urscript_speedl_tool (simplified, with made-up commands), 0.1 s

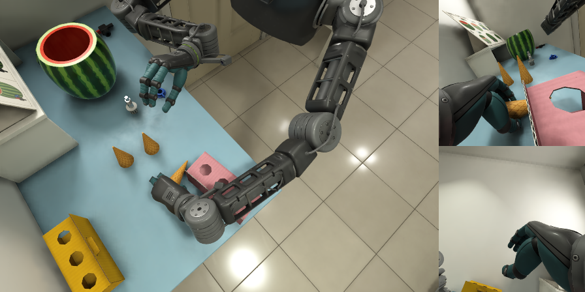R -132 479 312, -34 41 -85, -42 -87 -25, 40, tips 15 20 125, 23 74 126, 6 74 126, -10 40 66. L -134 718 184, -13 95 30, 86 25 -44, 38, tips 15 -20 124, 24 -72 126, 7 -74 125, -10 -41 59. Base. Camera 745, 1 92 40, 100 -1 0

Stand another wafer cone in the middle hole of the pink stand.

right: speedl(in_tool([-0.003, -0.006, 0.002, 0.05, -0.05, -0.07]), a=5)
right: rq_move(150)
right: set_thumb([0.000, 0.000, 0.000])
right: set_index([0.000, 0.000, 0.000])
right: set_middle([0.000, 0.000, 0.000])
right: set_ring([0.000, 0.000, 0.000])
left: speedl(in_tool([0.007, -0.040, -0.106, -0.02, -0.12, -0.02]), a=5)
left: rq_move(192)
left: set_thumb([0.000, 0.000, 0.000])
left: set_index([0.000, 0.000, 0.000])
left: set_middle([0.000, 0.000, 0.000])
left: set_ring([0.000, -0.005, -0.010])
set_base([0.000, 0.000, 0.00])
